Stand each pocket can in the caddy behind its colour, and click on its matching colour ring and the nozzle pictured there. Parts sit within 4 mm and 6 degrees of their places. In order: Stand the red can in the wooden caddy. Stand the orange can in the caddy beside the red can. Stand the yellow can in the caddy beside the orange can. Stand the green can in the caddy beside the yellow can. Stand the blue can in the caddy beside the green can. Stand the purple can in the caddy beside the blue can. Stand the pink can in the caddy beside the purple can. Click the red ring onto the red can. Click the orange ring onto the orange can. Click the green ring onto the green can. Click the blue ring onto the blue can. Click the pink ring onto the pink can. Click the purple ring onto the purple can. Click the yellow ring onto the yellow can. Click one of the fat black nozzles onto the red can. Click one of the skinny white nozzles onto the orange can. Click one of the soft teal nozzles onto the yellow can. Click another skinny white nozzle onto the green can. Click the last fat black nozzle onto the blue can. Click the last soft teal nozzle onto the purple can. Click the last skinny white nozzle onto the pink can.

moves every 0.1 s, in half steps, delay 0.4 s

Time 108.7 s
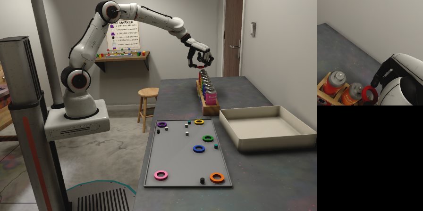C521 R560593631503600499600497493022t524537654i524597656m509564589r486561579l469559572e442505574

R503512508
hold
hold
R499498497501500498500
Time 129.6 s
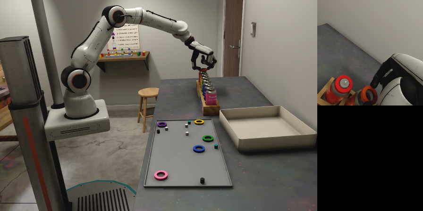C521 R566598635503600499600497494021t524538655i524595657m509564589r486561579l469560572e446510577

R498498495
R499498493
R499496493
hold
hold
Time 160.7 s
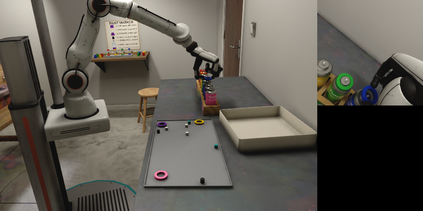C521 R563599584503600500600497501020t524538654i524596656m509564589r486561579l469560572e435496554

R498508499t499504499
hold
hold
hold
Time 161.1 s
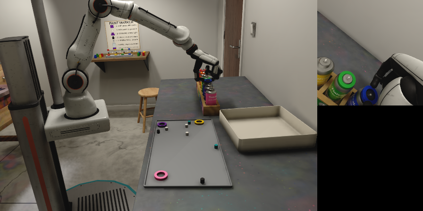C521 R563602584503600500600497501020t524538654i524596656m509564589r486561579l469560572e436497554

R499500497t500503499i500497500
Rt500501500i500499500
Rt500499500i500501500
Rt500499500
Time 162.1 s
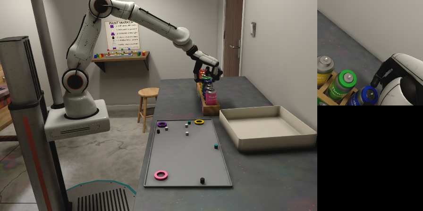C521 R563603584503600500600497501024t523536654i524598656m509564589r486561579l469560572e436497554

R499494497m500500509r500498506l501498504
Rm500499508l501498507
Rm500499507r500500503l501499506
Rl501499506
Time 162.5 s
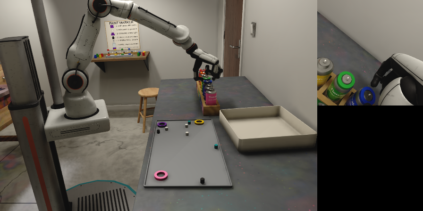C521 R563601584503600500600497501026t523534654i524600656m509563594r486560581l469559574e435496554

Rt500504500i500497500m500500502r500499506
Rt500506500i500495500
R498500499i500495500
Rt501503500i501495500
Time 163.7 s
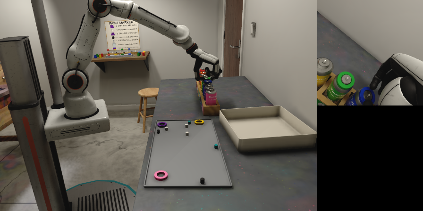C521 R563601584503600500600497501015t524541654i524592656m509562605r486557593l470555585e435496554

R495540497r500500496l501500496
R496544498m500500495r500500496l501501496
R496546498m500500496r500501496l501501497
hold
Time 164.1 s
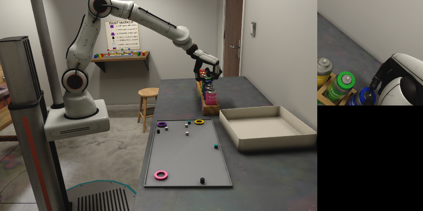C521 R563602584504600500600496501013t524542653i525589655m509562604r486557592l470556584e436497554

hold
R495530497t501501503i499501502
R495516497t501497503i499506502m500500504r500500503l500500502
R496504498t500492504i498510503m500500508r500498505l501498504
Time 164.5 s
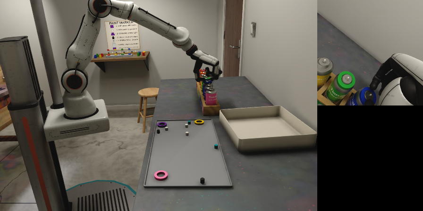C521 R563602584505600501600495501013t523541651i525589654m509562597r486558586l470557578e436497554

R497492496t500489504i498512502m500500508r500497505l501497504
R495478493t500488504i498511502r500499504l500499504
R491466482t500492502i499504500l500500502
R481460457t500498499r499501502l500501502
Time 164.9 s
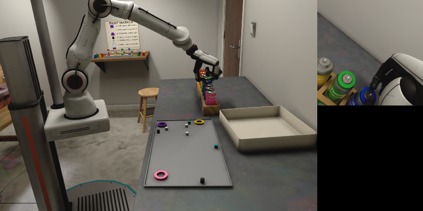C521 R563602584504600500600496501013t523542652i525590654m509562599r486558587l470557579e436497554

R469464430t500501499i500499500
R460476408500502500500t500502499
R457488400500506500500r500500501
R456500397499514502500
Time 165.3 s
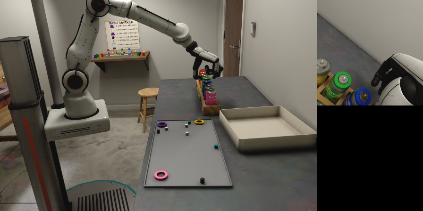C521 R562597581504600500600496501031t523530656i523602656m509562605r486557592l470555584e434496553

R456506397499520502500
R456510397499524502500
R458512398499526502500
R458516398499528502500
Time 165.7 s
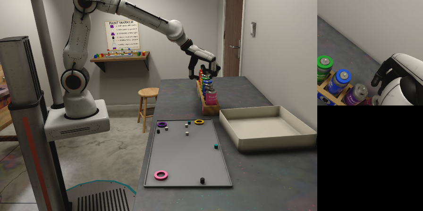C521 R554593562504600500600496498029t523531655i523601656m509562605r486557594l470555584e423491547

R460518399497530501500
R458518398497530501500
R458520398497532501500
R458520398497534501500
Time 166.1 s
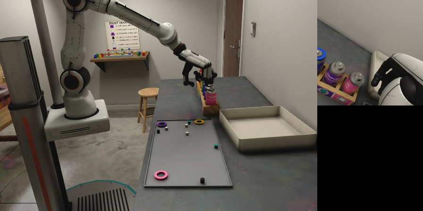C521 R544595540504600500598496480029t523531655i523601656m509562605r486557594l470555584e415489544

R459520400497534501500
R459522400497534501500
R460522399497534501500
R460524399496534503500
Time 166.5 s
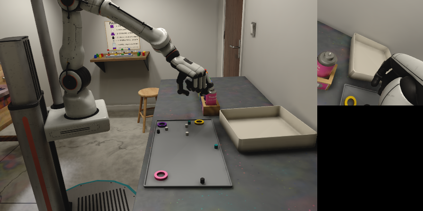C521 R535600518504600500591496458029t523531655i523601656m509562605r486557594l470555584e411488542

R459522400496534503500
R460524399497534501500
R461524401497534501500
R461524401496532500500
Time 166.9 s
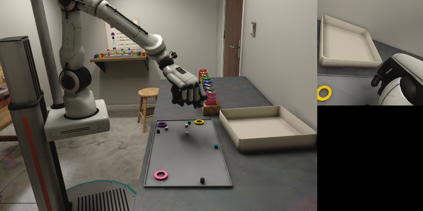C521 R527605497503600499578497437029t523531655i523601656m509562605r486557594l470555584e410488540

R460524399496530500500
R460524399497528501500
R459524400497528501500
R458526398497526501500
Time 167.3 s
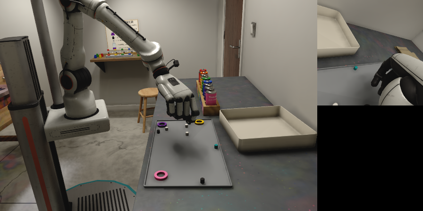C521 R518610475502600499560498420029t523531655i523601656m509562605r486557594l470555584e414489537

R460526399496522500500
R461528401496516500500
R460528403497510501500
R465528408
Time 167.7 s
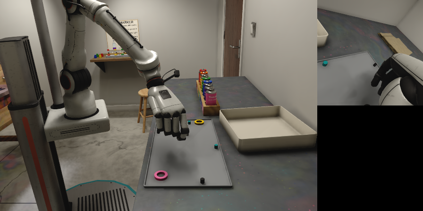C521 R509616454502600498542498409029t523531655i523601656m509562605r486557594l470555584e419491530

R469528421
R477526442
R486518464
R494508484
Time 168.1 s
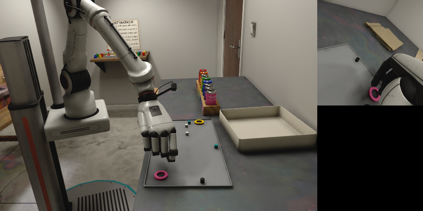C521 R501622435501600498534498406029t523531655i523601656m509562605r486557594l470555584e423494521

hold
hold
hold
hold
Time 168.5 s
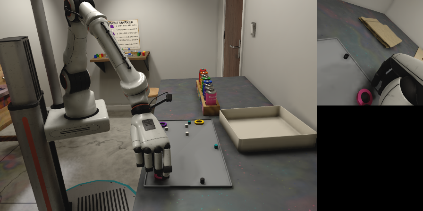C521 R496627423501600498533498406029t523531655i523601656m509562605r486557594l470555584e426498513

hold
R501498503
R500498504
hold
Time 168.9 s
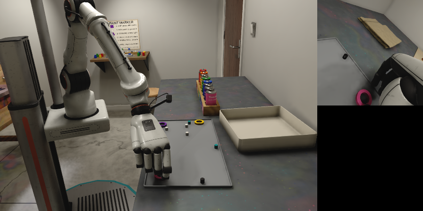C521 R496628422501600497533497406029t523531655i523601656m509562605r486557594l470555584e426498512

hold
hold
R501510503
R502520505
R500522504
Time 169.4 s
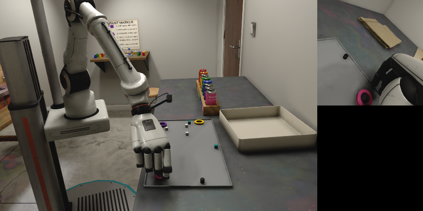C521 R496628422501600497533497406029t523531655i523601656m509562605r486557594l470555584e426498513

R499516502
R499512502
R499510502
R499506502
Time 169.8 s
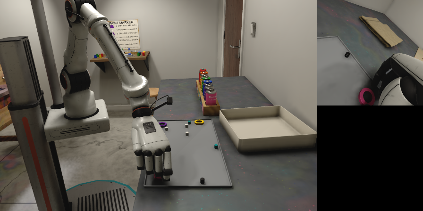C521 R496630422501600497533497406029t523531655i523601656m509562605r486557594l470555584e427499512

hold
hold
R499500502t501505501i500497500
Rt501507500i500495500
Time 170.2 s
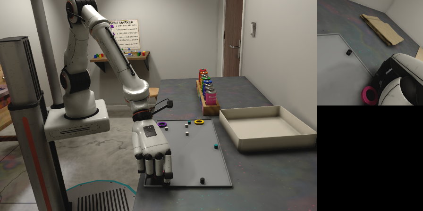C521 R496633422501600497533497406029t523532654i523601656m509562605r486557594l470555584e428500510

hold
Rt501504500i501495500
Rt500498500i500499500
Rt500501500i500498499m500500499r500501498l500500499
Rt500502499i500497498m500499495r500500496l501500496
Rr500500496l501501496
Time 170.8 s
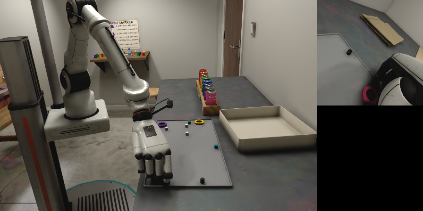C521 R496633423501600497533497406021t524537654i524597656m509562605r486557594l470555584e428500510

Rt500504499i500496499m500500495r500500496l501501496
R499496502m500500495r500500496l501501496
R502488505r500501496
R506478512m500500496r500501496l500501497
R513466528t501504499m500500496r500501496l500501497
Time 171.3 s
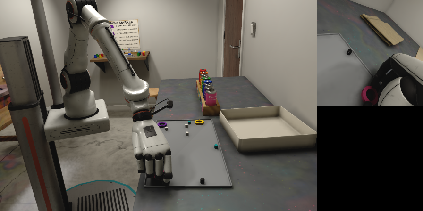C521 R496633423501600497533497406020t524537654i524596655m509561601r486557590l470556581e428500510

R521458548m500500496r500501496l500501497
R531456568500496500500m500501496r500501496l500501497
R542456584500492500500
R544460592500484500500m500502498r499502498l500501498
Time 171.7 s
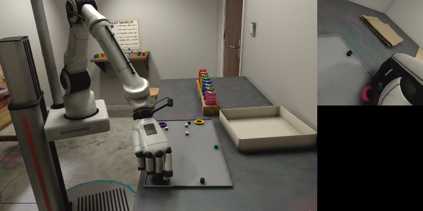C521 R497632423501600497533497406019t524538654i524595656m509561596r486557586l470557578e428499512

R545462595502476501500
R547466596502470501500
R549468597502466501500m500501499r500502499
R545472595503464499500
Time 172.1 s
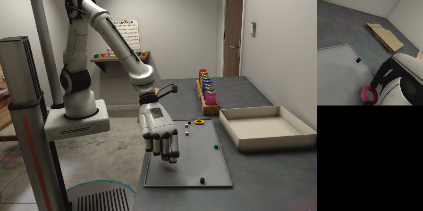C521 R503622437502600496535496407020t524538654i524595656m509562591r486558581l469558573e424495521

R547472596503462499500
R545474595503462499500
R545474591503462499500
R543476590504462500500
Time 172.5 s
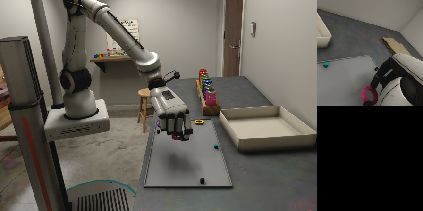C521 R512615454502600496551495414020t524538654i524595656m509564590r486560580l469559572e420491530

R545474591504462500500
R545476591503462499500
R545476591503462499500
R544476592503462499500
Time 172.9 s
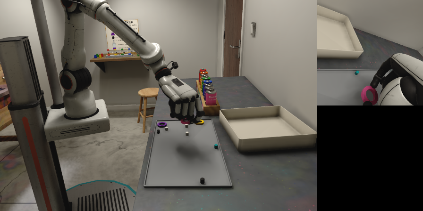C521 R523609477502600496574496433021t524538654i524595656m509564589r486561579l469559572e416490535

R546476593503462499500
R548478599504462497500
R550476599504464497500
R550478599503466499500
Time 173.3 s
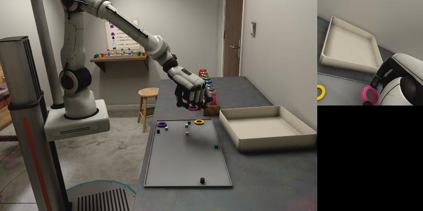C521 R533604495502600497590497456021t524538654i524595656m509564589r486561579l469559572e415489538

R549480597503470499500
R552482600503476499500
R549486597503484499500
R544492592504492497500
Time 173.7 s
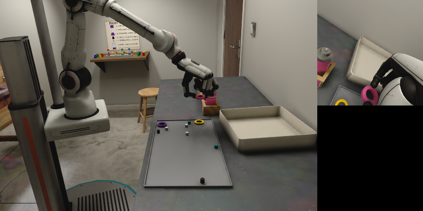C521 R542600513503600498598497479021t524538654i524595656m509564589r486561579l469559572e417490539

R539500581
R527510555
R516516532
R505510513
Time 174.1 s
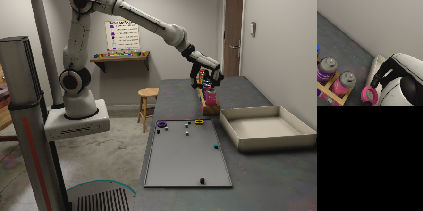C521 R554596537503600498600497500021t524538654i524595656m509564589r486561579l469559572e424492541

hold
R498498499
hold
hold
